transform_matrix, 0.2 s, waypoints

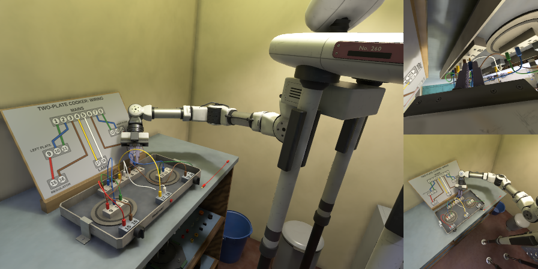R 601 456 84, -66 25 -71, -35 -94 -1, 10. Base. Camera -227 710 539, 77 -53 -35, -54 -84 9
matrix: 0.668 -0.352 -0.656 0.601 -0.247 -0.936 0.251 0.456 -0.702 -0.006 -0.712 0.084; gripper: 0.010
base: 0.000 0.000 0.000

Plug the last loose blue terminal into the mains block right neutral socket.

matrix: 0.668 -0.352 -0.656 0.601 -0.247 -0.936 0.251 0.456 -0.702 -0.006 -0.712 0.080; gripper: 0.000
